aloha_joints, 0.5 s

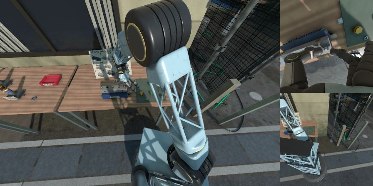R joints -53 32 -8 102 6 46 139, 510 485 957, -1 0 -100, -12 -99 0, 20, tips 0 -23 158, 30 120 160, 0 20 160, -30 122 160. Torso joints 486. Base. Camera 10 221 1626, 56 13 -82, 23 -97 0
[-0.923, 0.567, -0.136, 1.781, 0.107, 0.808, 2.421, 0.13, 0.000, -0.023, 0.158, 0.030, 0.120, 0.160, 0.000, 0.020, 0.160, -0.030, 0.122, 0.160, 0.486, 0.000, 0.000, 0.000]

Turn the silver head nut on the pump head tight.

[-0.732, 0.566, 0.111, 1.778, -0.071, 0.806, 1.613, 0.13, 0.000, -0.023, 0.158, 0.030, 0.124, 0.157, 0.000, 0.020, 0.160, -0.030, 0.126, 0.156, 0.485, 0.000, 0.000, 0.000]
